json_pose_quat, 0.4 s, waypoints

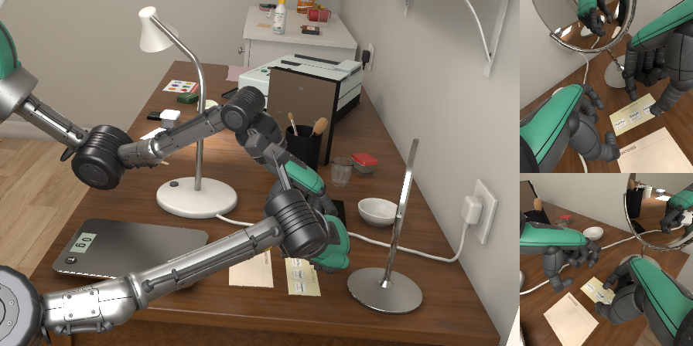R 681 13 69, -29 58 -76, 90 44 0, 14, tips 15 27 124, 15 67 125, 6 44 74, -10 40 66, -22 39 60. L 681 86 61, -1 -7 -100, -100 -3 1, 26, tips 16 -18 107, 16 -76 107, 6 -43 74, -9 -40 66, -21 -39 60. Base. Camera 577 -744 529, 4 91 -41, 100 0 9
{"right": {"position": [0.681, 0.013, 0.069], "rotation": [0.295, -0.497, -0.795, -0.183], "gripper": 0.014, "thumb": [0.015, 0.027, 0.124], "index": [0.015, 0.067, 0.125], "middle": [0.006, 0.044, 0.074], "ring": [-0.010, 0.040, 0.066], "little": [-0.022, 0.039, 0.060]}, "left": {"position": [0.681, 0.086, 0.061], "rotation": [0.029, 0.718, -0.695, 0.023], "gripper": 0.026, "thumb": [0.016, -0.018, 0.107], "index": [0.016, -0.076, 0.107], "middle": [0.006, -0.043, 0.074], "ring": [-0.009, -0.040, 0.066], "little": [-0.021, -0.039, 0.060]}, "base": [0.000, 0.000, 0.000]}

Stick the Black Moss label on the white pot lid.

{"right": {"position": [0.680, 0.012, 0.053], "rotation": [0.290, -0.497, -0.797, -0.184], "thumb": [0.015, 0.027, 0.125], "index": [0.015, 0.067, 0.126], "middle": [0.006, 0.044, 0.075], "little": [-0.021, 0.039, 0.059]}, "left": {"position": [0.681, 0.085, 0.045], "rotation": [0.025, 0.718, -0.695, 0.024], "little": [-0.020, -0.039, 0.060]}}
